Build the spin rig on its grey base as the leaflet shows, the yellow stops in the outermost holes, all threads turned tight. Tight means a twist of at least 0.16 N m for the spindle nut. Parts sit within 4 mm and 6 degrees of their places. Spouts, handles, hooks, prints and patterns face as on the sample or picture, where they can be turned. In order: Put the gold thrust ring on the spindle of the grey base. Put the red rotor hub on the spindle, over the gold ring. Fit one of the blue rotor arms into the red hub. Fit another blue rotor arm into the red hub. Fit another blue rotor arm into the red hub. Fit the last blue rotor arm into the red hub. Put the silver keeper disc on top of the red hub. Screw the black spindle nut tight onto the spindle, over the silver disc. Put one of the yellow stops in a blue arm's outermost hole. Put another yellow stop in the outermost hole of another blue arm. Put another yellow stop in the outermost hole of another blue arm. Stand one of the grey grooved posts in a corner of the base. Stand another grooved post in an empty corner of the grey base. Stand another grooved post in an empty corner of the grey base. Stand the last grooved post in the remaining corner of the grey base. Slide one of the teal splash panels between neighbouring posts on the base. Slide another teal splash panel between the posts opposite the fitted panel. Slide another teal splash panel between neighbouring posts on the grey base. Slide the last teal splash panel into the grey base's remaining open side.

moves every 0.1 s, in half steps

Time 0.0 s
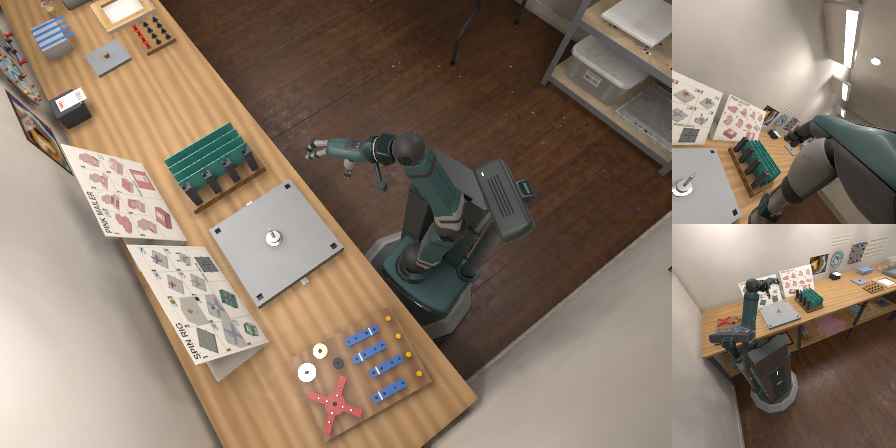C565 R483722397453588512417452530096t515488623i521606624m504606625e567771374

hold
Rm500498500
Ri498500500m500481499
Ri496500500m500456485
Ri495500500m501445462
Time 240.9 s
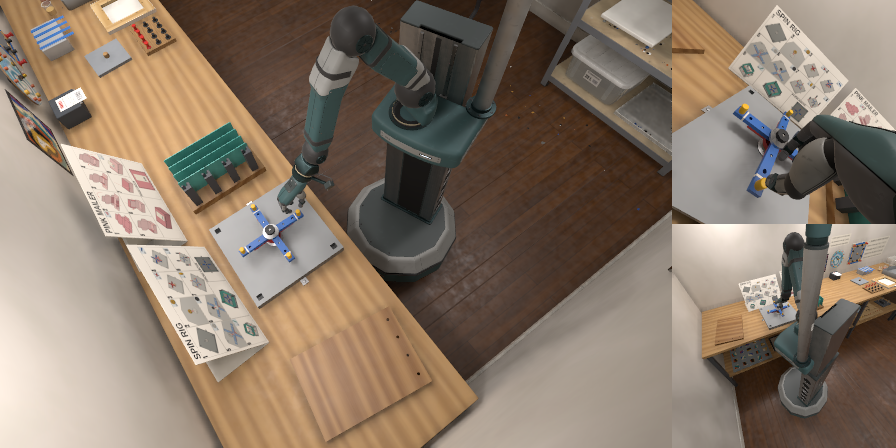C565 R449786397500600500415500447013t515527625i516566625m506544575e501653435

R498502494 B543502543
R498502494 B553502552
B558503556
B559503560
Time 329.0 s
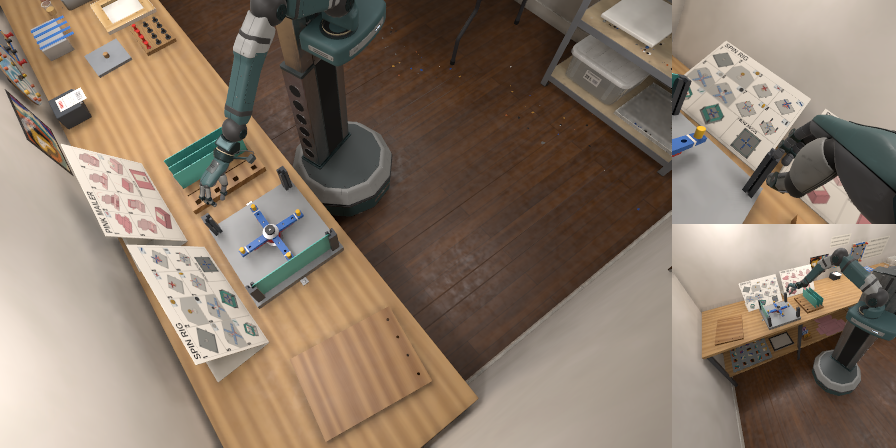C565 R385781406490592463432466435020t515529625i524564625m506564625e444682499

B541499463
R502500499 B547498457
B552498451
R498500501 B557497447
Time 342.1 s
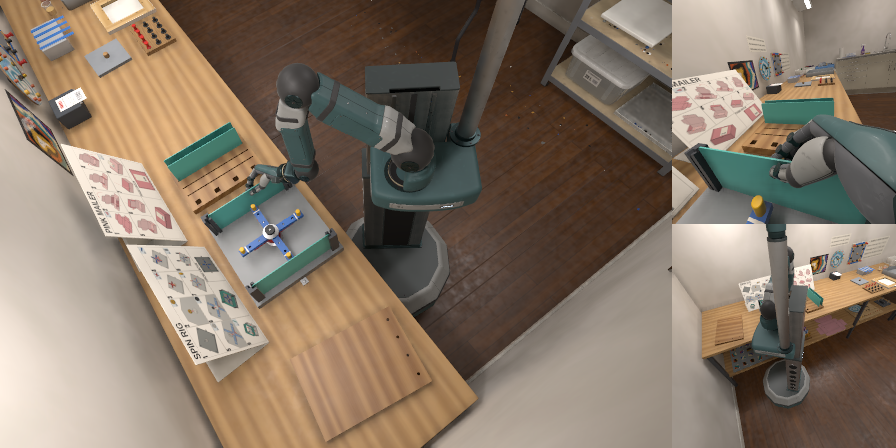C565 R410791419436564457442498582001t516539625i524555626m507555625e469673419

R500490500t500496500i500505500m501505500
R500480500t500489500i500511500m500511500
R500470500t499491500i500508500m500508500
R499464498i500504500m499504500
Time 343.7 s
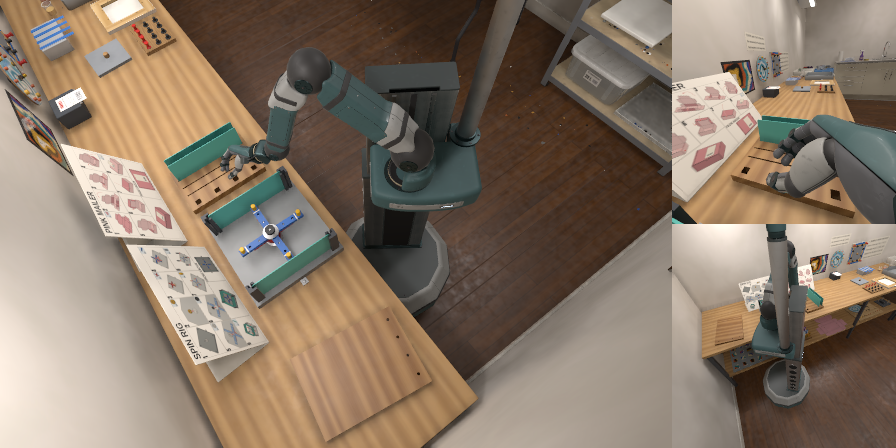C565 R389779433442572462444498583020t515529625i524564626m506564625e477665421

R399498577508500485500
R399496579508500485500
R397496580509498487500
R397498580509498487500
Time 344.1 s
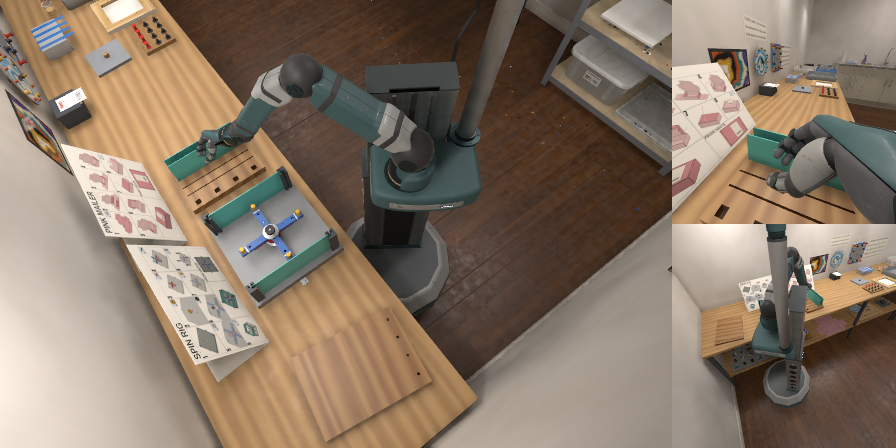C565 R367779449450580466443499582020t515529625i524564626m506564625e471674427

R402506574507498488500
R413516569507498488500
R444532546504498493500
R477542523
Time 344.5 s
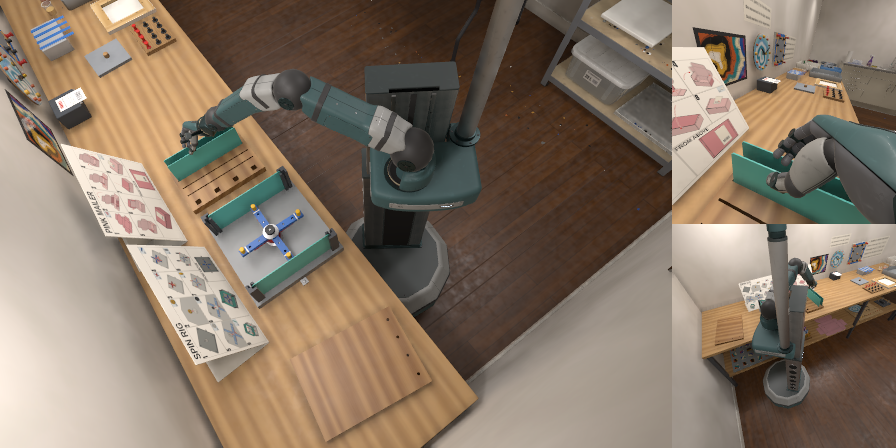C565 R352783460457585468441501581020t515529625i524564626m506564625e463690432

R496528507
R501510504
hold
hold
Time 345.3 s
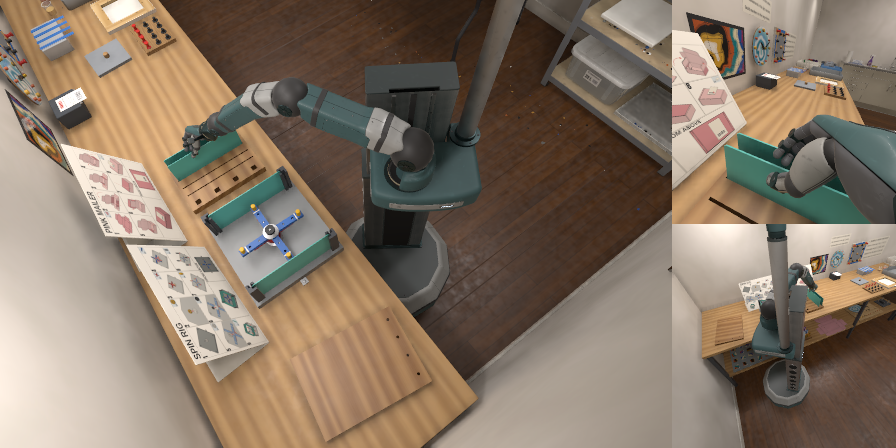C565 R350792462457585469441500581020t515529625i524564626m506564625e460698434

R502530499500500500500
R500522500t500506500i500494500m500495500
R501512502
Rt500506500i500494500m500495500
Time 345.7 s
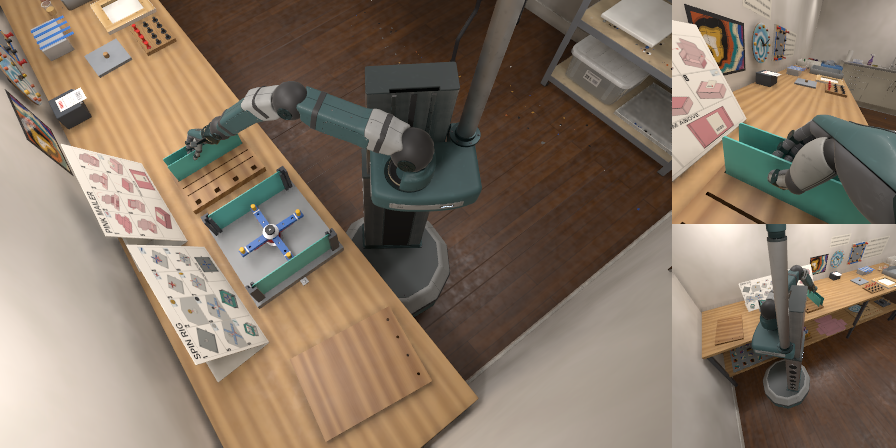C565 R350796463457585469441500581010t515534625i524559626m507559625e459701434

Rt500505500i500494500m500495500
Rt500505500i500494500m500495500
R499500498t500505500i500493500m500495500
Rt500505500m500495500
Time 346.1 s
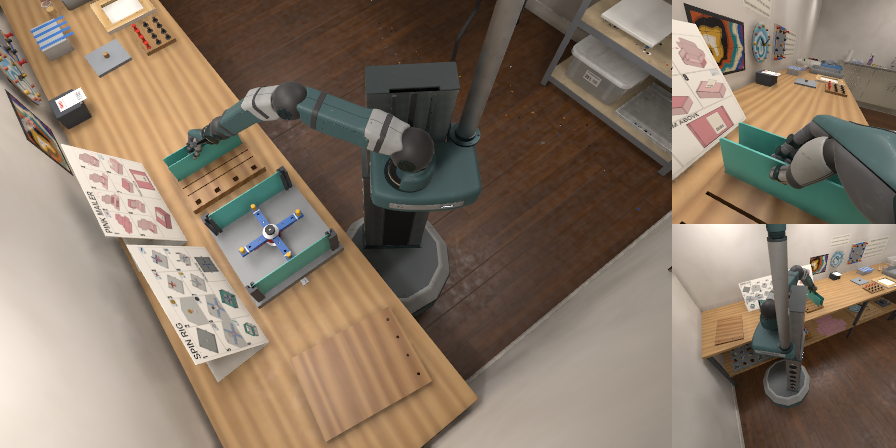C565 R350797462457585469441500581001t515538625i525554627m507554625e459701434

Rt501505498i499497498m500499499
Rt501513495i497494497m499496497
Rt502521491i497491495m499493495
Rt503522490m499493496
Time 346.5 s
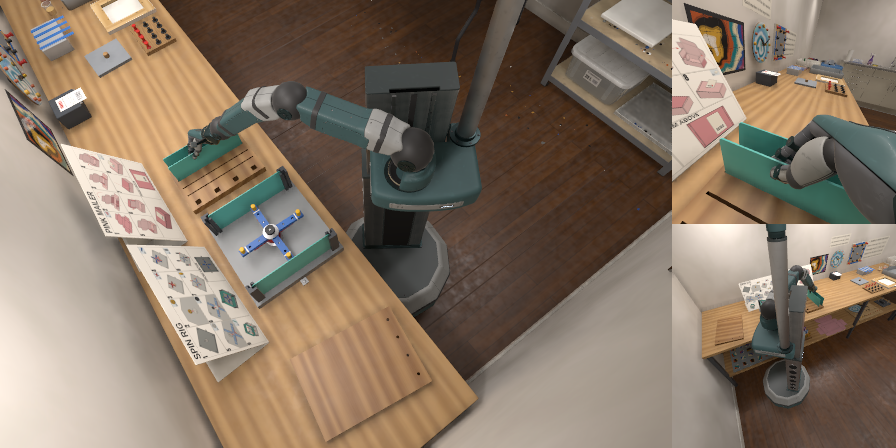C565 R350797462457585469441500581000t515540624i524552626m506552624e459701434

R500498500t503523491i497489495m499492497
R500488500t503521491i497488495m499491496
R500474500t503521492
R500454500
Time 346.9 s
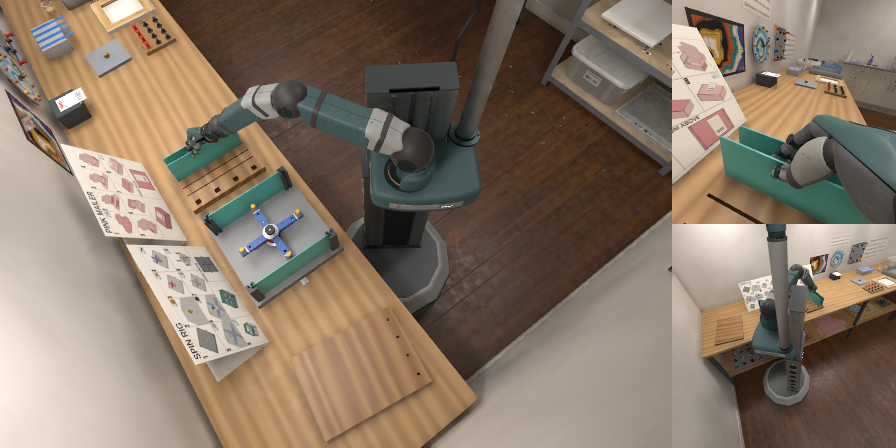C565 R350793462457585469441500581000t515540624i524553626m505553625e460700434

R500436500
R500416500
R500400500
R500394500
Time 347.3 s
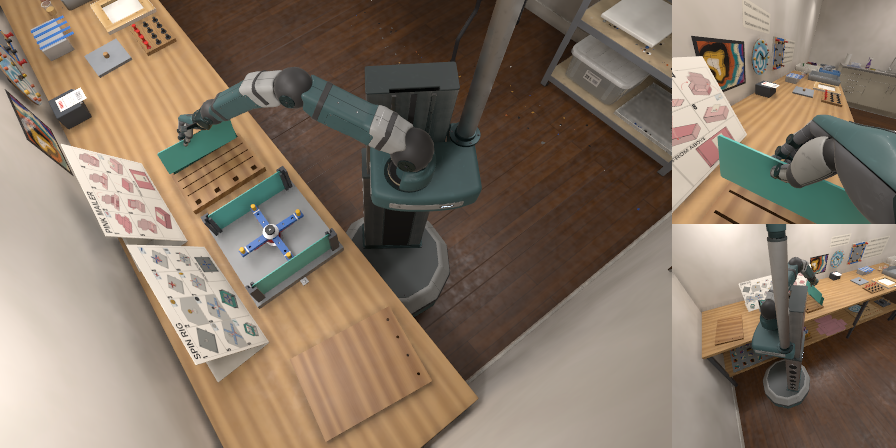C565 R350774463457585469441500581000t515540624i524552626m505553625e464689433

R502400499
R499424498
R499448498
R500474500
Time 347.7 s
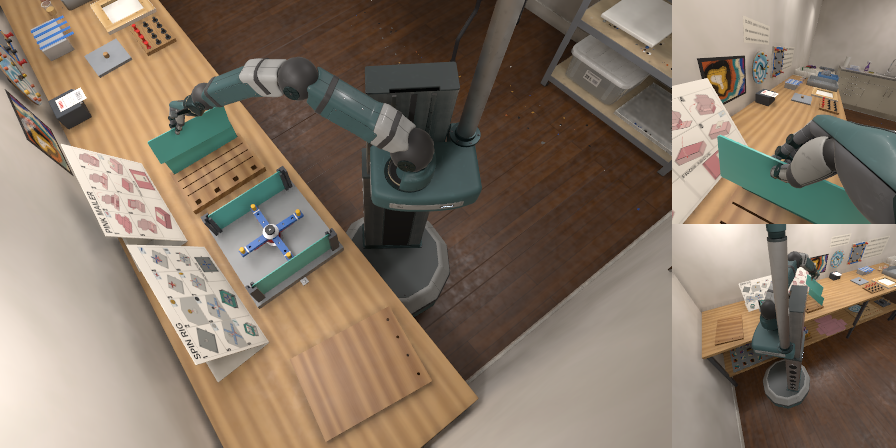C565 R350759462457585469441500581000t515540624i524552626m505553625e468680431

hold
R500500500
hold
hold
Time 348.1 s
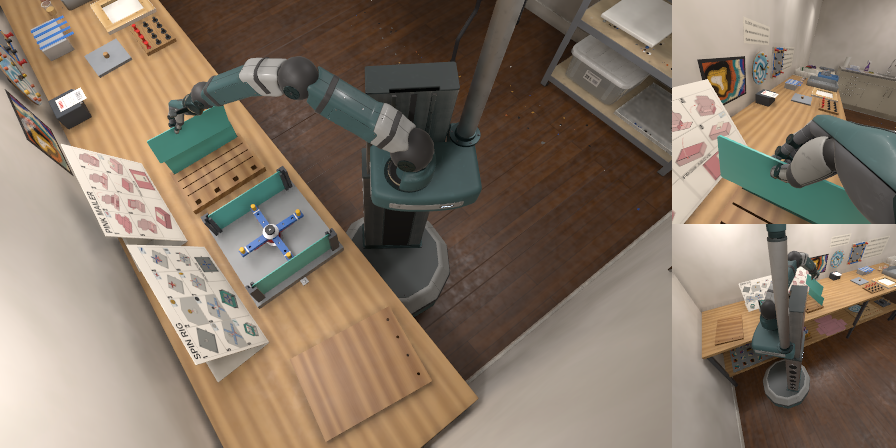C565 R350759462457585469441500581000t515540624i524552626m505553625e468679431

B496500504
B489500511
B481500519
B474499526
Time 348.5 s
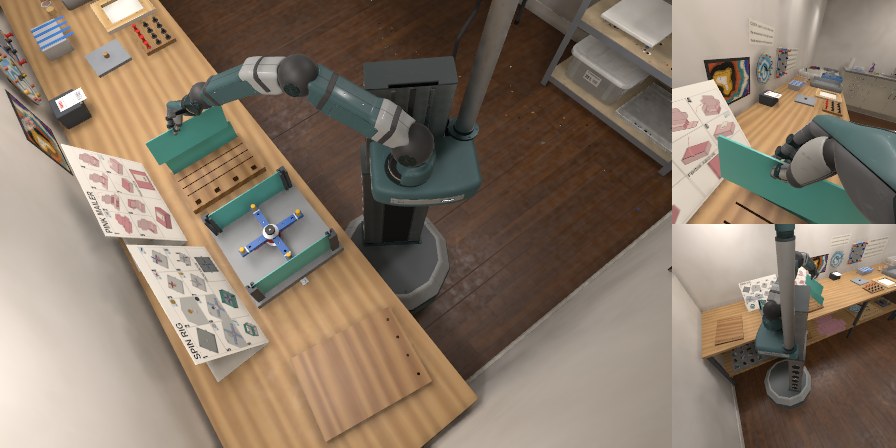C565 R349759461458585467438500579000t515540624i524552626m505553625e468679433

R500500500 B467499533
B460499539
B454498545
R501500502 B448497552
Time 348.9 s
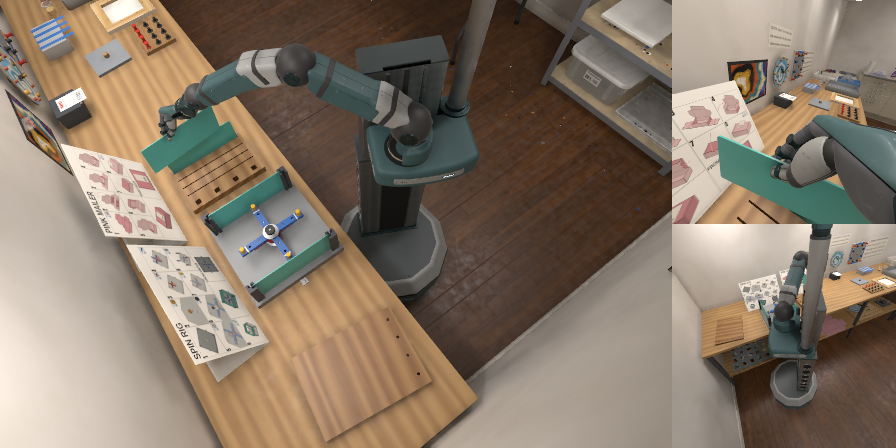C565 R344759454463585462429500570000t515540624i524552626m505553625e466679442

B443497556
R499500498 B439497559
B436496563
B433496567
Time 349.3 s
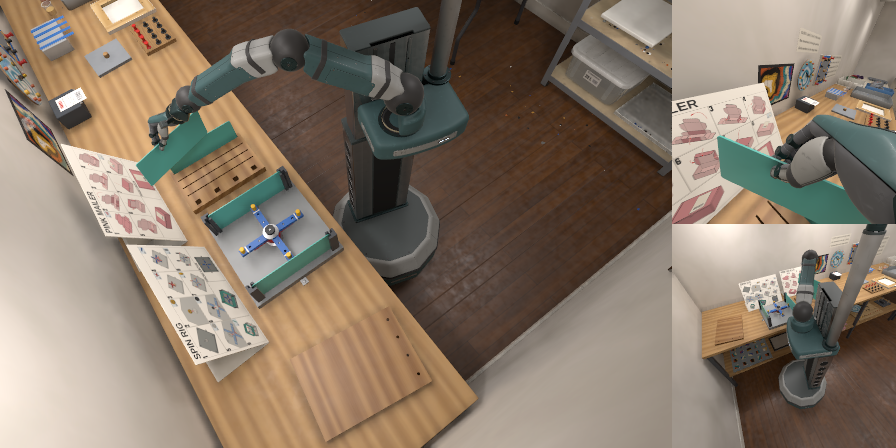C565 R339759444471585456417500555000t515540624i524552626m505553625e461679454

B430496568
B429495569
B428495571
B429495568
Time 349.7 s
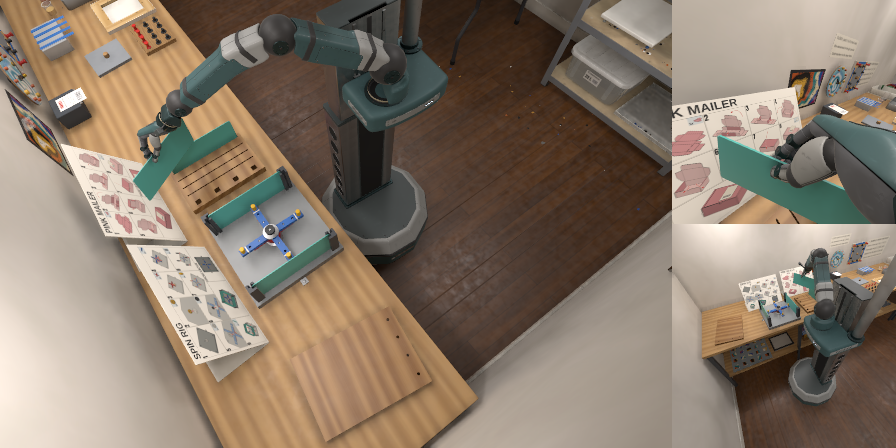C565 R336759433481585451407500536000t515540624i524552626m505553625e453679468

B431495567
B433495566
B436496562
B439496557
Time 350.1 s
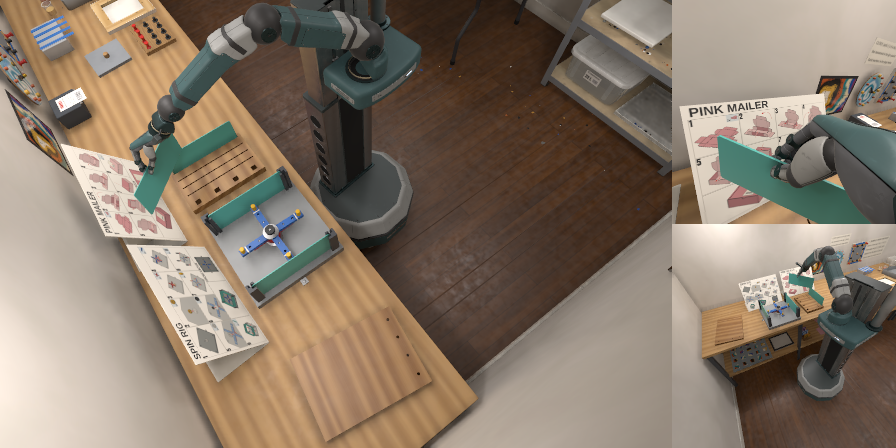C565 R335759421491585448401500517000t515540624i524552626m505553625e442679479

B444497554
B449497549
R500498500i496487494 B455497544
B461498538
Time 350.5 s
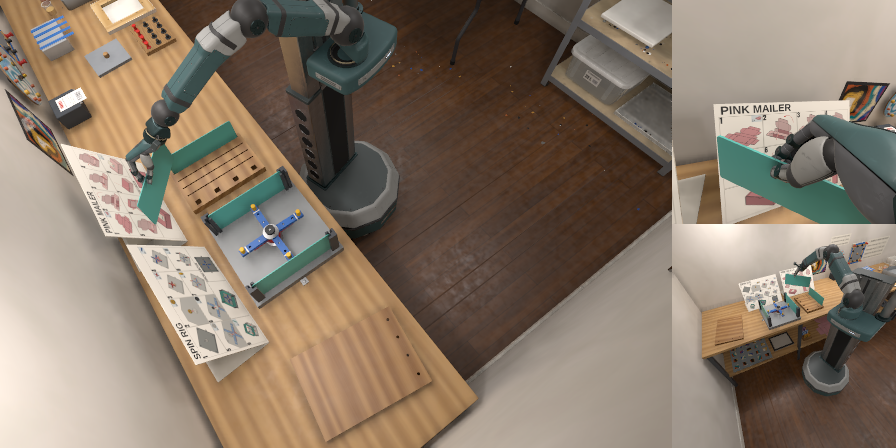C565 R336759412499585447400500502000t515540624i524552625m505553625e433679487

B468498529
B475499523
R500500500 B483499515
R499500502 B490499509
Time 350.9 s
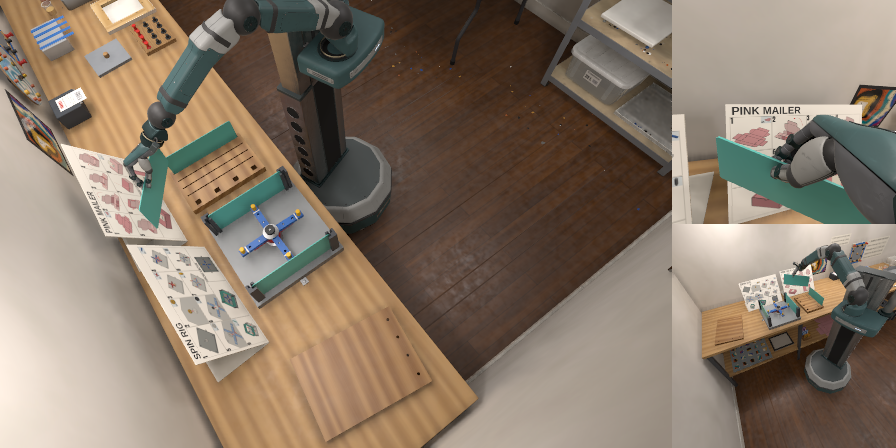C565 R335759409502585447400500496000t514540624i524552625m505553625e427679490

hold
hold
R502498499
hold
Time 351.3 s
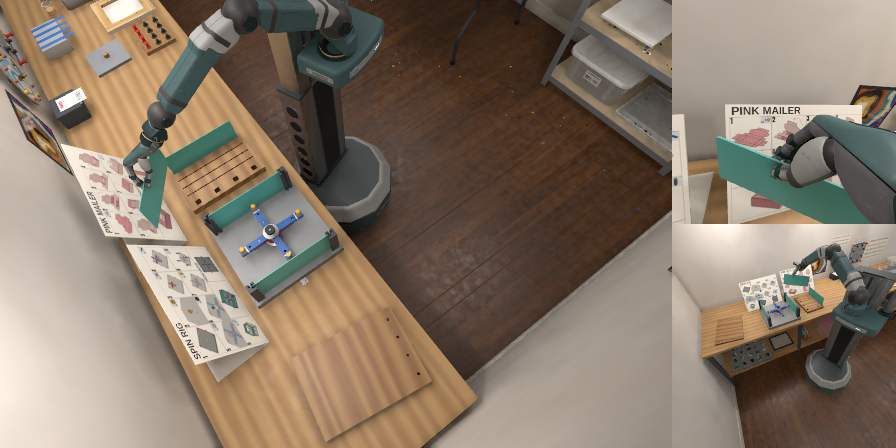C565 R335759409502585447400500496000t514540624i524552625m505553625e426679490

hold
hold
hold
hold
hold
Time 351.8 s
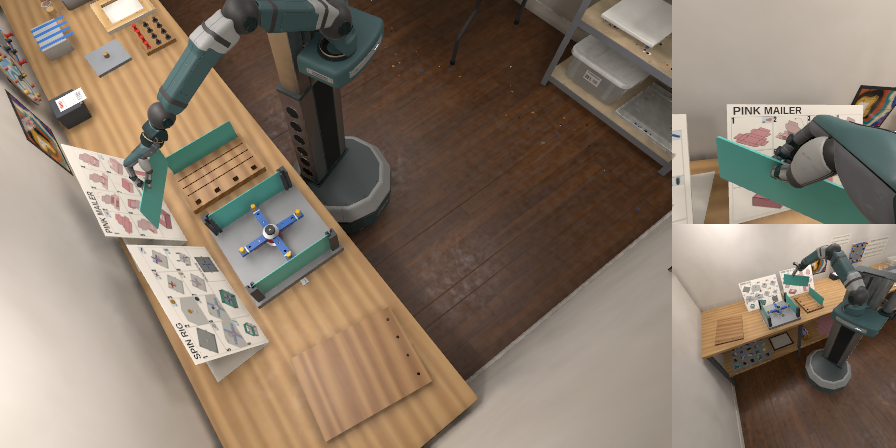C565 R336759409502585447400500496000t514540624i524552625m505553625e427679490

R507480494500498500500 B500500500
R521466484500496500500
R550472462502488501500
R578488437504482501500
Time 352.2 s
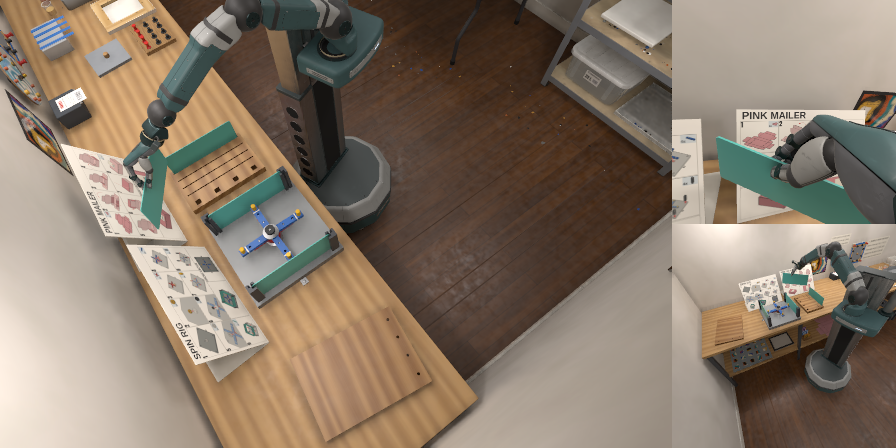C565 R341754405504585448400499491000t514540624i524552625m505553625e430676489

R593496423504478501500t503522491i497488495
R597498420505478503500
R597500420503478503500
R598498420502478501500
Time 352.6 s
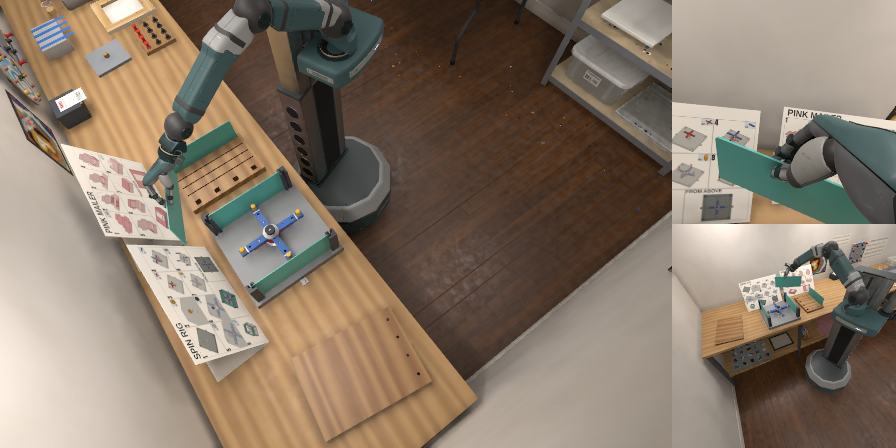C565 R359754391510587451403498477000t514540624i524552626m505553625e437674483

R600498417504476501500
R598498420505476503500
R598500420503476503500
R598500420502478501500
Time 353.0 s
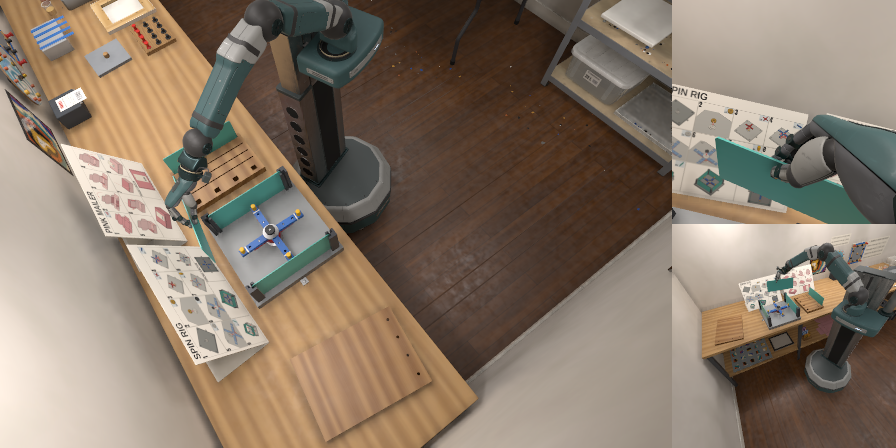C565 R383754372517588457409497458000t514540624i524552625m505553625e445676476

R597500420502478501500
R590504426503480503500
R563520450501486502500
R533532475
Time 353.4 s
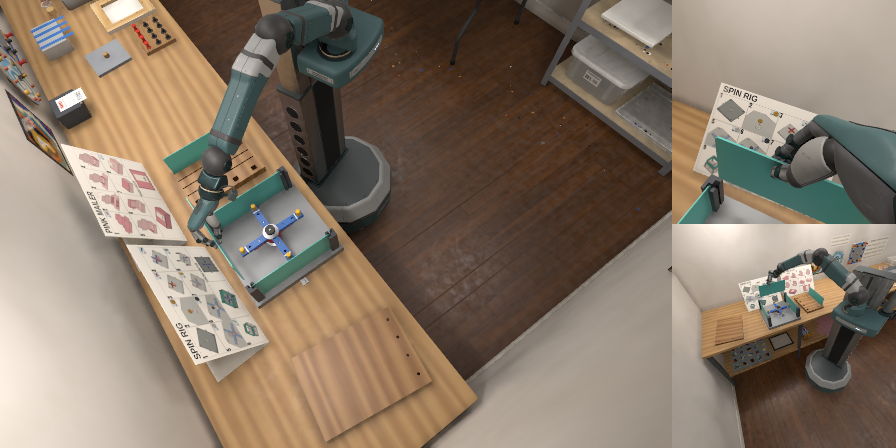C565 R401756357521590461416497446000t514540624i524551625m505553625e450680469

R512524492500498500500
hold
hold
hold
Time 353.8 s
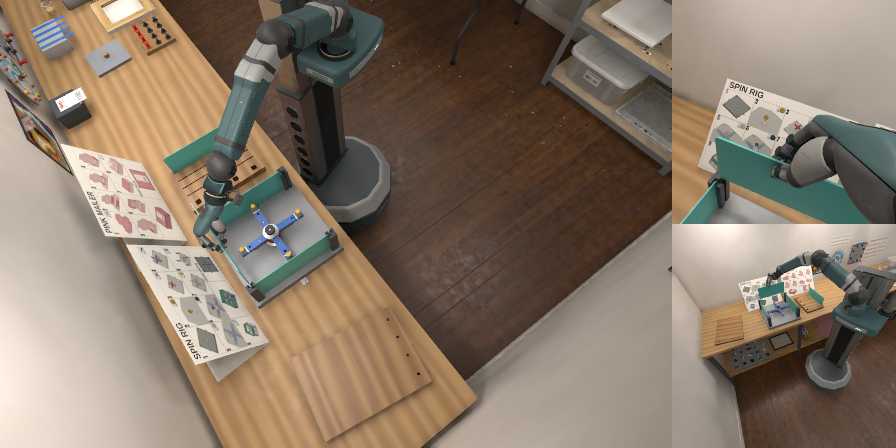C565 R403759356522590461416497445000t514540624i524552625m505553625e451682468

hold
hold
hold
hold
hold
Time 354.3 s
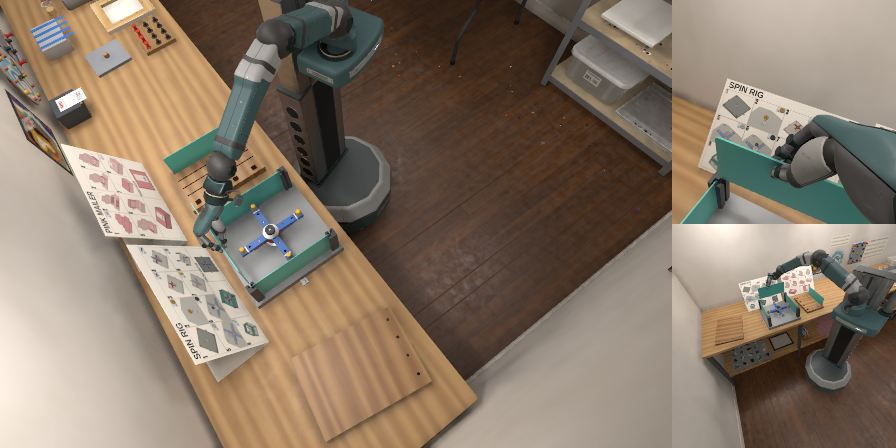C565 R403759356522590461416497445000t514540624i524552625m505553625e451682468

R494502502501504496500
R490502501502508491500
R492502500502506493500
R496504501
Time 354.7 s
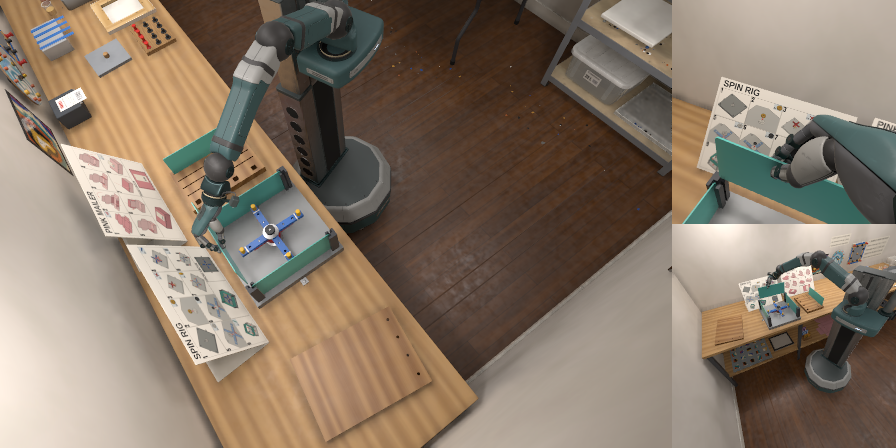C565 R401760356524589461414500448000t514540624i524552625m505553625e450684468

R500510500
R500518500
R500522500
R498522501
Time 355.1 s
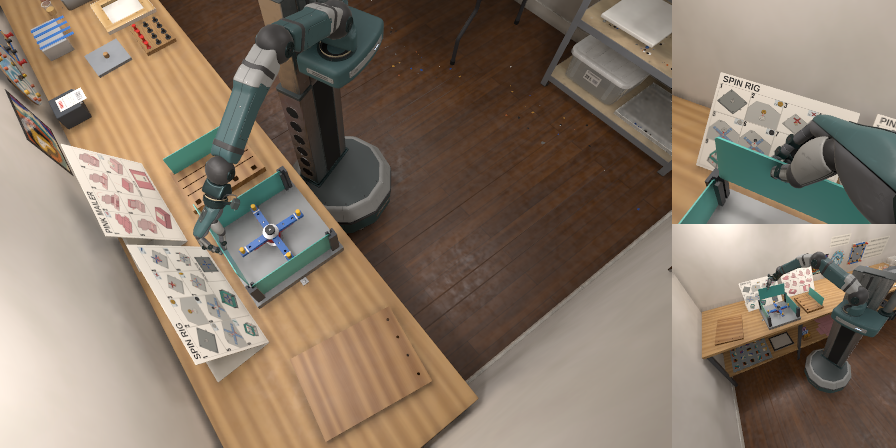C565 R401763356524589462414501448000t514540624i524552625m505553625e449685467

R501528502498500501500
R502538501
R504548501496500501500
R504552501
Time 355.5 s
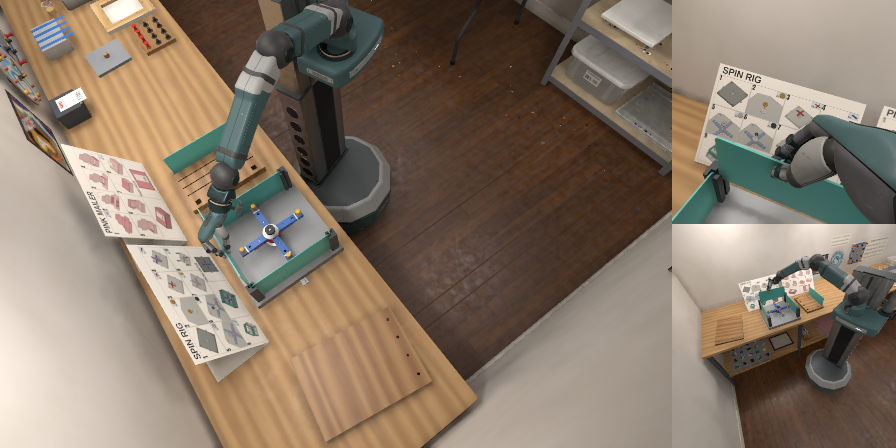C565 R402772356524589460414500448000t514540624i524551625m505553625e449689465

R502558501498500501500
R500560500
R498560501
R500554500
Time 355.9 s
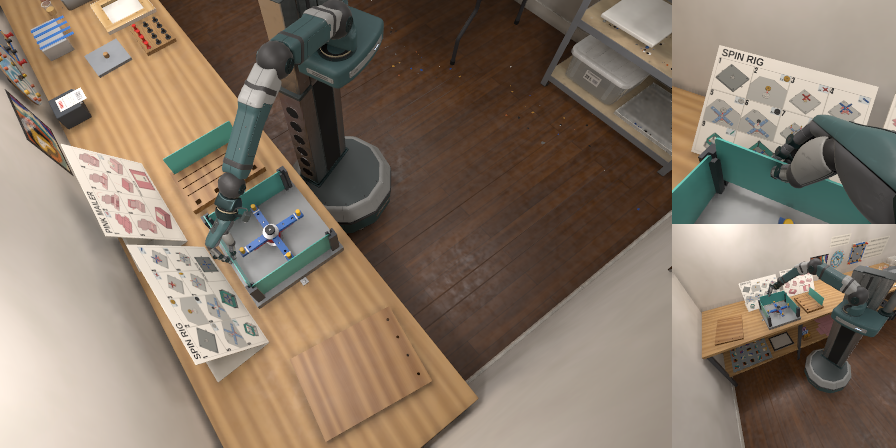C565 R402785356524588459414499449000t514540624i524552625m505553625e448696463

R501538502
R501522502
R498510501
hold
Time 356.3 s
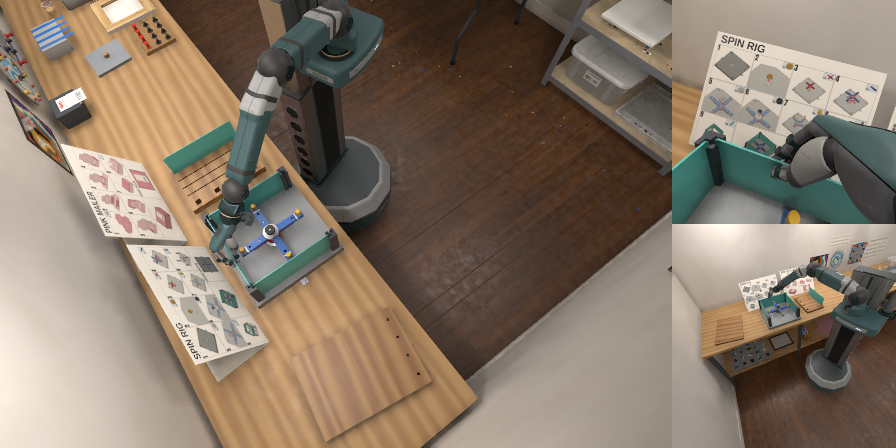C565 R402790356524588459414499449000t514540624i524552626m505553625e447700462

hold
R501500502
hold
Rt503517493i497490496m500492496
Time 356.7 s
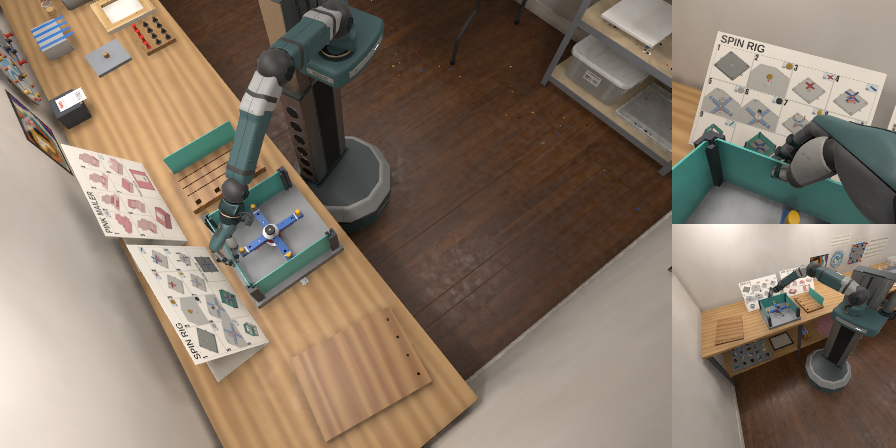C565 R402791356524588459414499449000t514540624i524552626m505553625e447700462

R500502500t501506498i499497499m500497499
Rt500499500i500501500m500501500
R500500500t500497500i500503500m499503500
R500496500t500496500i500506500m499505500
R500486500t500490500i501513500m500512500
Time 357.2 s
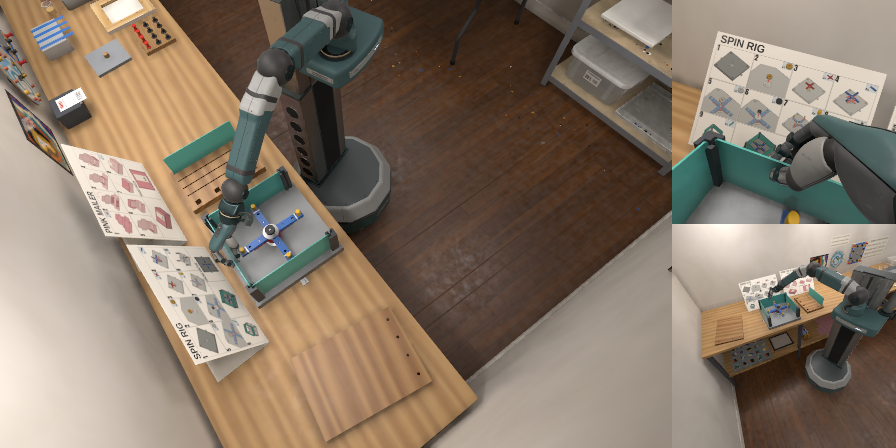C565 R402790356524588459414499449006t514536625i524556626m505558625e447700462

R500472500t501492500i500510500m501508500
R500456500i499506500
R500442500t501499500i499501500
R500444500
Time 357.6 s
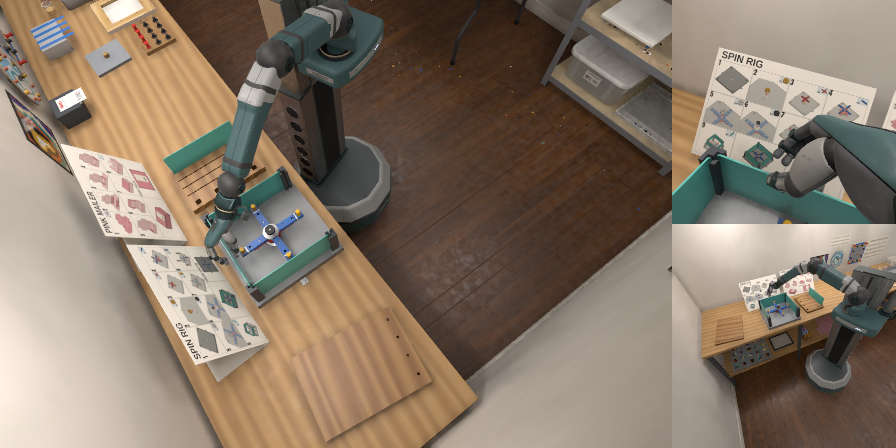C565 R402780356523588459414499449020t515529625i524564626m506564625e448694464

R500454500
R500474500
hold
hold
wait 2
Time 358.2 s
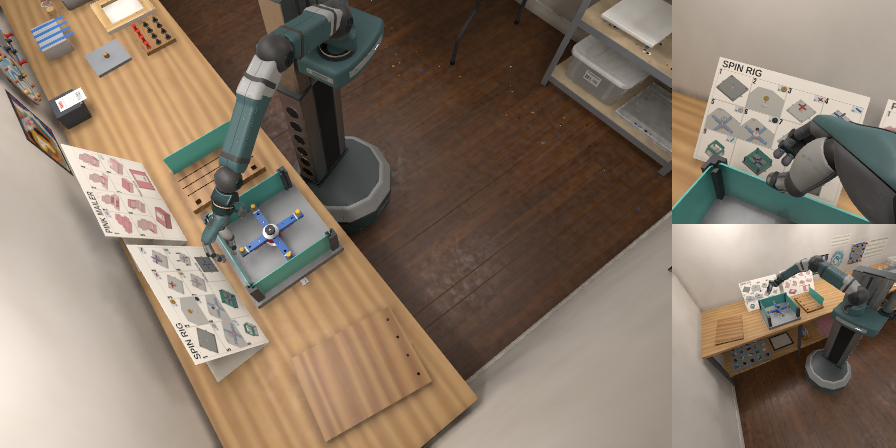C565 R402775356524588459414499449020t515529625i524564626m506564625e449690465

B502500497
B508500490
B517500479
B526499469
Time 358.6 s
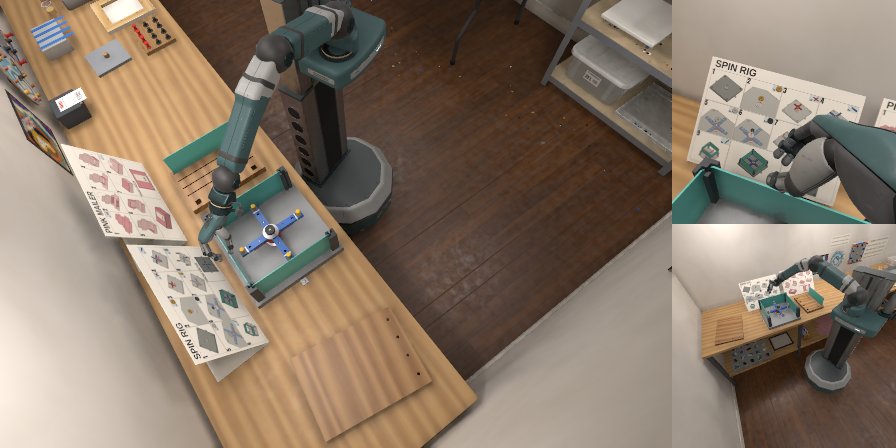C565 R398775357522588458413499451020t515529625i524564626m506564625e449690464

R502500499 B534499459
R498500501 B541498451
B548498442
B553497435
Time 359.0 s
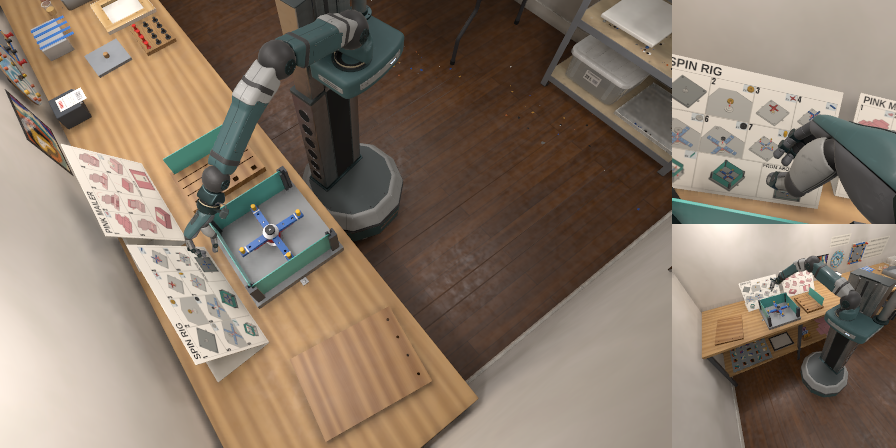C565 R385775359516588456406499465020t515529625i524564626m506564625e451690457

R500500500 B558496429
B561496425
B562496424
R499500498500500500500 B563495422
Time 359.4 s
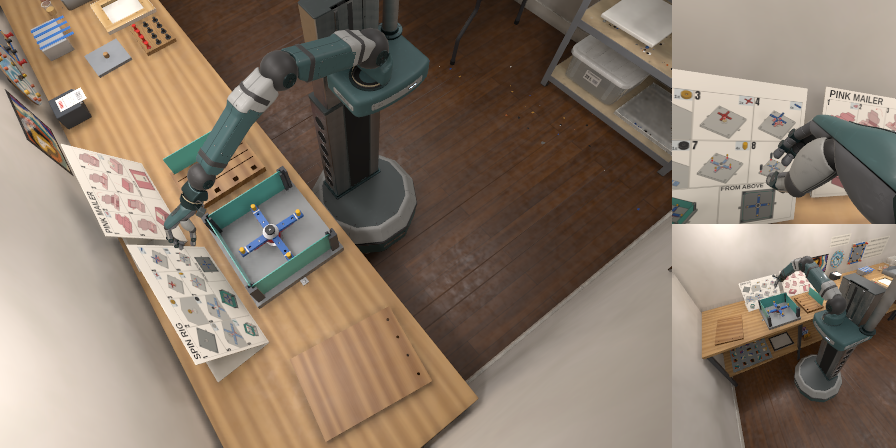C565 R369775366507588454401499484020t515529625i524564626m506564625e453690448

B563495422
B560496427
B556496431
B552496435
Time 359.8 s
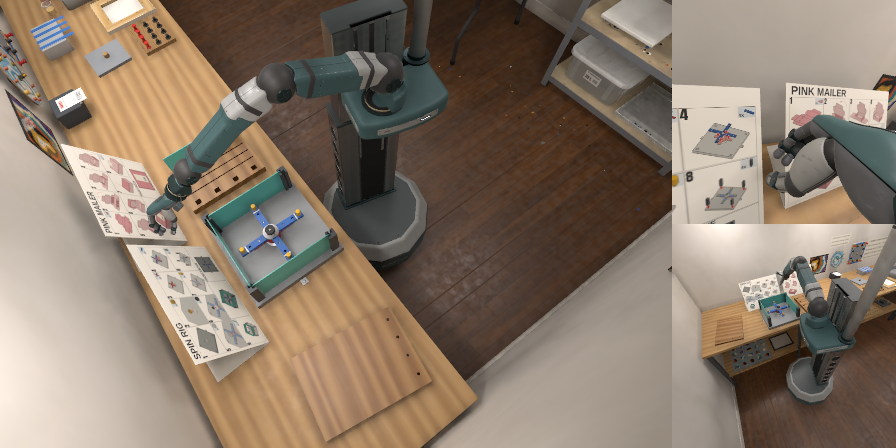C565 R349775379494588453401499510020t515529625i524564626m506564625e452690438

R499500502 B547497442
B541498452
R502500499 B533498460
B525499470
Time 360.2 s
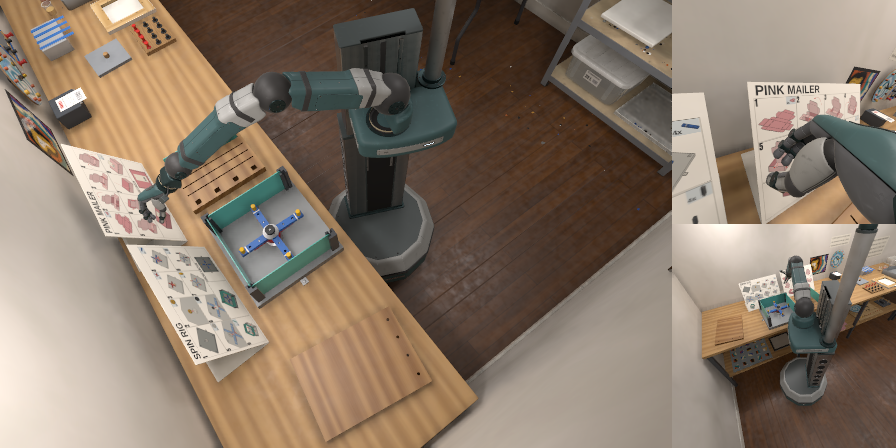C565 R339775389487588455403499526020t515529625i524564626m506564625e450690431

B516499481
R500500500 B507499491
R501498498
R500498500
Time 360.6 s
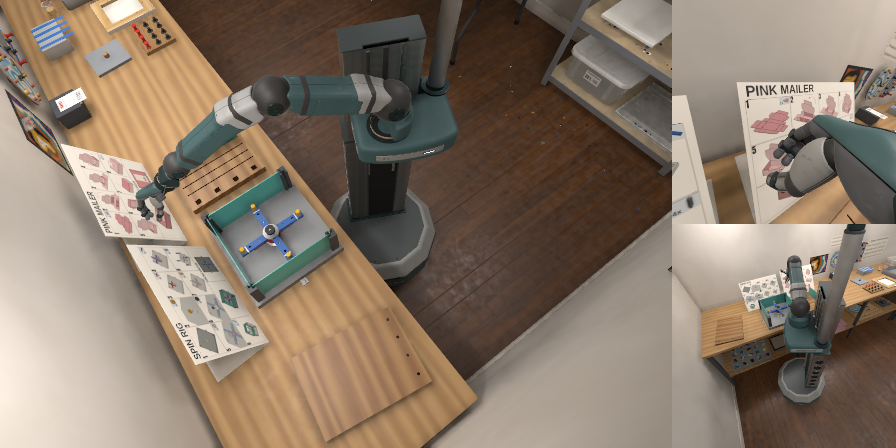C565 R338775390486588455404499528020t515529625i524564626m506564625e449690429

hold
hold
hold
R501500502
